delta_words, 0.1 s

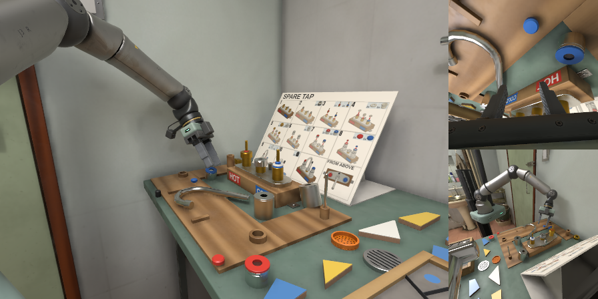R -43 206 719, 43 85 -31, 32 18 93, 50. Base. Camera 285, -1 23 97, 100 4 0

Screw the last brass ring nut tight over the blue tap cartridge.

R right 15 up 7 away 36 tipaway 2 ccw 13 tipleft 11 open 7 B500500500
